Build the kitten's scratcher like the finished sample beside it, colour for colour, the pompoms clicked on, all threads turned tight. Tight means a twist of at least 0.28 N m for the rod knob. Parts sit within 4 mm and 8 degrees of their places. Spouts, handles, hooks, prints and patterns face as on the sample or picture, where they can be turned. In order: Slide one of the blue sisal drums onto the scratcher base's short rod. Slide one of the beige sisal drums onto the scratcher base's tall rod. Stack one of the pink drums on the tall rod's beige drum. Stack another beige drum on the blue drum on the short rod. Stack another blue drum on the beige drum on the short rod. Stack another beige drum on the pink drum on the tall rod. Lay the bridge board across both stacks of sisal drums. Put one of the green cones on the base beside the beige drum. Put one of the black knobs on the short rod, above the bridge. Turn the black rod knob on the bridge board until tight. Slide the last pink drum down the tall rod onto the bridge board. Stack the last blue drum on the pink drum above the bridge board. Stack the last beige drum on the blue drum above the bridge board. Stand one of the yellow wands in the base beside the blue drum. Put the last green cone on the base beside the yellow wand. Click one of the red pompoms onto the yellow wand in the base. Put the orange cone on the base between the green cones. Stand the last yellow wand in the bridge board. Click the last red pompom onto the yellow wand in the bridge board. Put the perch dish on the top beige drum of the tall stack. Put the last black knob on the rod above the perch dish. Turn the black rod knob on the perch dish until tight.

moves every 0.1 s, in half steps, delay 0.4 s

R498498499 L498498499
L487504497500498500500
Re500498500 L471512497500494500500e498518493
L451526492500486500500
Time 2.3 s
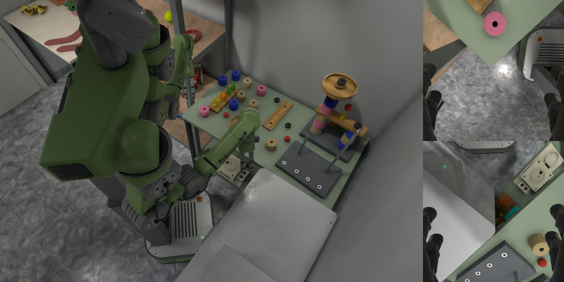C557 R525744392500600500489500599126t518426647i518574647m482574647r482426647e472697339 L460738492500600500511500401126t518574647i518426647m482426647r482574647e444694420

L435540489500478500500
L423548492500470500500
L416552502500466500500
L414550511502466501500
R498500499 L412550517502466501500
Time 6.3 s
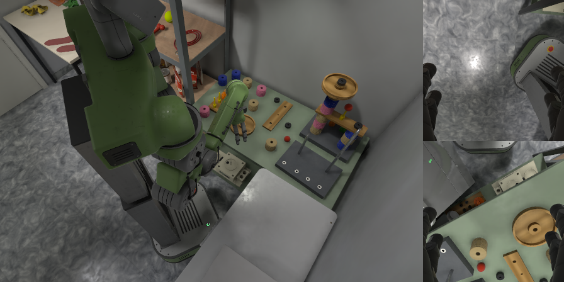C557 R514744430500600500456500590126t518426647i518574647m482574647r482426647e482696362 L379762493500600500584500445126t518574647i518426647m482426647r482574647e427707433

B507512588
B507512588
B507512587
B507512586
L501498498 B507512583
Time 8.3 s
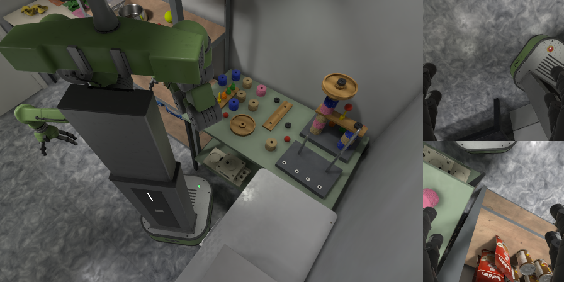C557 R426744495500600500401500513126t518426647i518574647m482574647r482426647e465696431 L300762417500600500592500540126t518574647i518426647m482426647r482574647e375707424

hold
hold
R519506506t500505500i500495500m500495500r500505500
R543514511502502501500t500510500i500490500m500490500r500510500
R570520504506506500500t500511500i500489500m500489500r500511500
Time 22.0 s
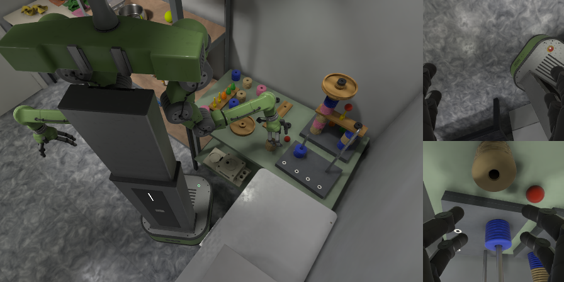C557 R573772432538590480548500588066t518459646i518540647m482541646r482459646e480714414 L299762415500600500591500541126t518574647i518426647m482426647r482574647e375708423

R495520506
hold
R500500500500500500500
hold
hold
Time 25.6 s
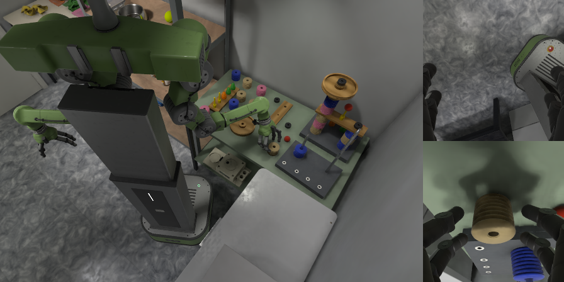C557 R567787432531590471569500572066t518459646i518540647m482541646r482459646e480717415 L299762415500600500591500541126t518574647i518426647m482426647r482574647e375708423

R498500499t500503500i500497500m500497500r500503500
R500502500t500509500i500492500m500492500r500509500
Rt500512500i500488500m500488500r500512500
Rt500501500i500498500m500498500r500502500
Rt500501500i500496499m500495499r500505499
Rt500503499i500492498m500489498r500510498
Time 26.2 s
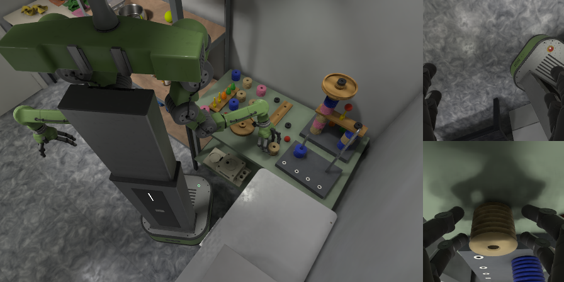C557 R567790431531590471569500572065t518459646i518540647m482541646r482459646e481717415 L299762415500600500591500541126t518574647i518426647m482426647r482574647e375708423

Rt500508498i500488497m500485497r500515497
R500494497
R500472497
R502446494500498500500t500501500
R509420487500494500500
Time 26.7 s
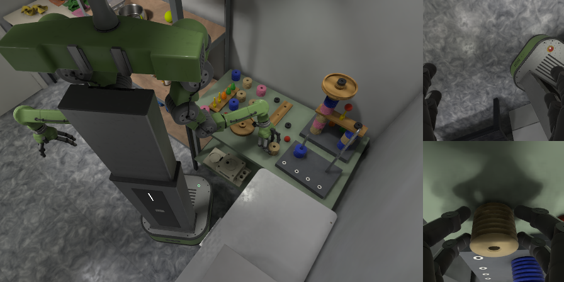C557 R567790432531590471569500572049t518467646i518532646m482535646r482465646e481717415 L299762415500600500591500541126t518574647i518426647m482426647r482574647e375708423

R515406476499492502500
R522398469500492500500
R527398465500492500500
R533396465500492500500e517472504 Le500502500
R536398465499492502500
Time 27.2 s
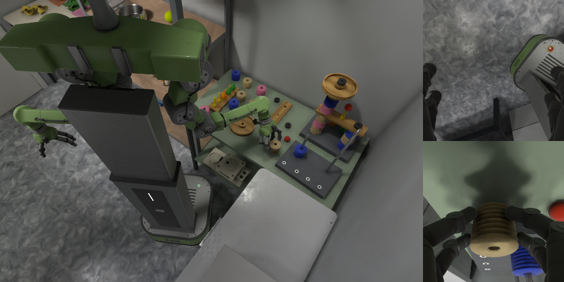C557 R567781430531591472567500574031t518474645i518521644m482535646r482466646e479716414 L299762415500600500591500541126t518574647i518426647m482426647r482574647e375708423

R537400466497492500500
R538402464497492500500
R543400465500492500500
R546402465500492500500
R550404466500492500500
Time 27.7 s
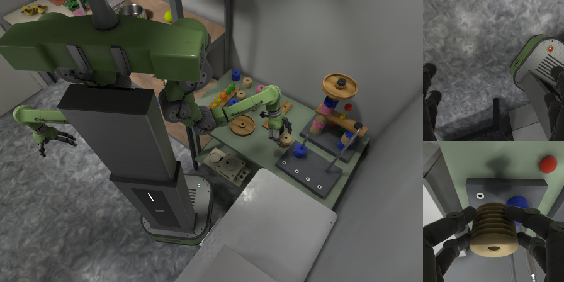C557 R574755422533591475562499579031t518474645i518521644m482535646r482466646e481710414 L299762415500600500591500541126t518574647i518426647m482426647r482574647e375708423

R553406466497492500500
R554406465498492499500
R556406466500492500500
R559408468500492500500
R563410470500490500500
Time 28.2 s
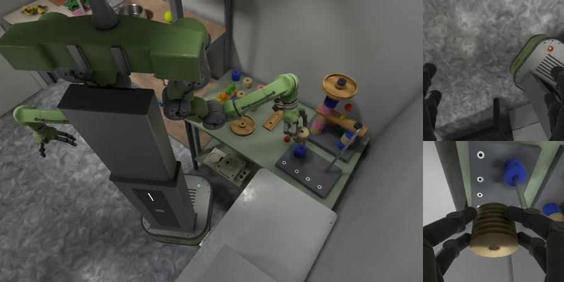C557 R585730413535591477555500583031t518474645i518521644m482535646r482466646e493702416 L299762415500600500591500541126t518574647i518426647m482426647r482574647e375708423

R566412469498490499500
R569416469498492499500
R573420470500492497500
R576428473501492498500
R580440474501492498500
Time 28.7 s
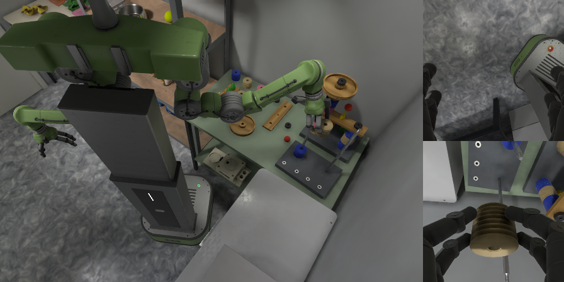C557 R601706405536591479549500587031t518474645i518521644m482535646r482466646e512689415 L299762415500600500591500541126t518574647i518426647m482426647r482574647e375708423

R574462479498492499500
R549498486
R522524495500498497500
hold
R496506502
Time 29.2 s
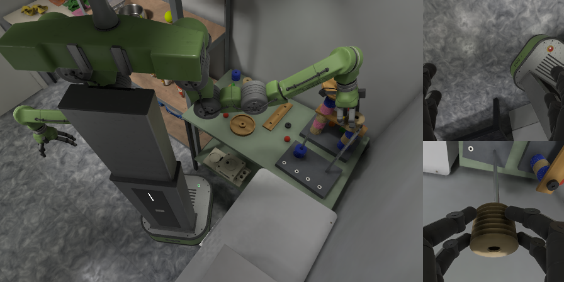C557 R620687398538591482542500591031t518474645i518521644m482535646r482466646e532672411 L299762415500600500591500541126t518574647i518426647m482426647r482574647e375708423

hold
R497500500
hold
hold
hold
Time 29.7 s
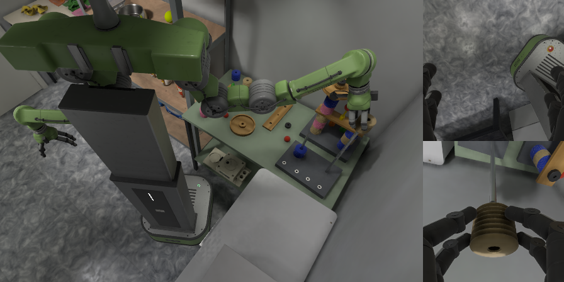C557 R627689396539591483540500592031t518474645i518521644m482535646r482466646e536671410 L299762415500600500591500541126t518574647i518426647m482426647r482574647e375708423

hold
hold
hold
hold
hold
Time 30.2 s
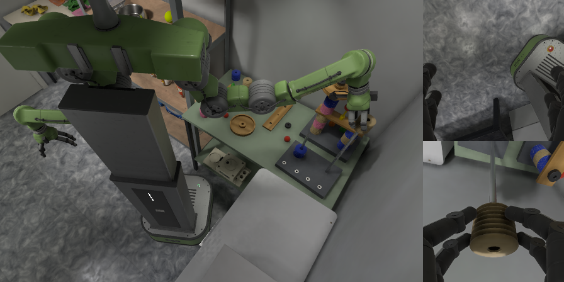C557 R627689396539591483540500592031t518474645i518521644m482535646r482466646e536671410 L300762415500600500591500541126t518574647i518426647m482426647r482574647e375708423

hold
R497510500
R497522500
R497532500
R497534500
R497548500
R497562500
R497582500
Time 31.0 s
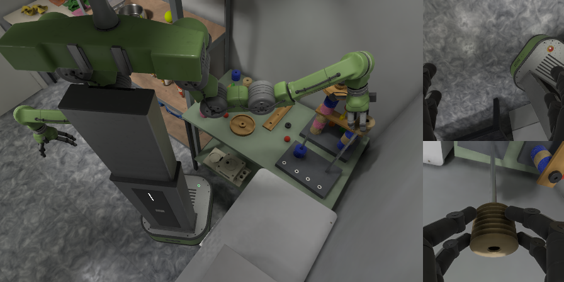C557 R627692396539591483540500592031t518474645i518521644m482535646r482466646e536673410 L299762415500600500591500541126t518574647i518426647m482426647r482574647e375708423

R499594502
R499604502
R497606500
R497606500
R498604499
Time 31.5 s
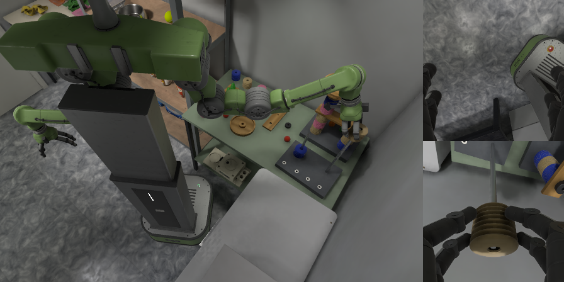C557 R627706396539591483540500592031t518474645i518521644m482534646r482466646e533681410 L299762415500600500591500541126t518574647i518426647m482426647r482574647e375708423

R498604499
R497604500
R499604502
R499604502
R497606500
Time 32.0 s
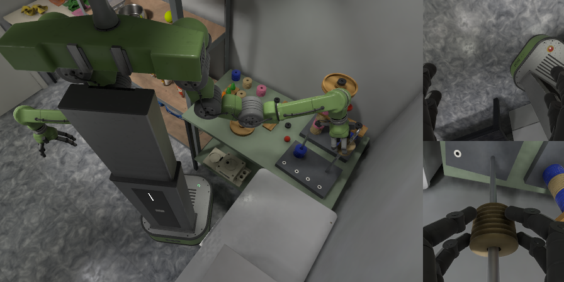C557 R627730396538591483540500592031t518474645i518521644m482534646r482466646e528694410 L299762415500600500591500541126t518574647i518426647m482426647r482574647e375708423

R497604500
R497598500
R500588500
R500570500
R497548500
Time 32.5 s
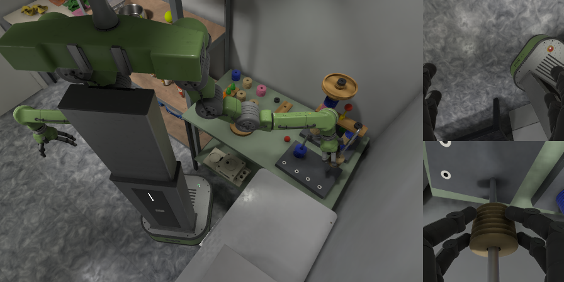C557 R627761396538591483540500592031t518474645i518521644m482534646r482466646e526701410 L299762415500600500591500541126t518574647i518426647m482426647r482574647e375708423

R497524500
hold
hold
hold
Ri500501500m500487498r500513498
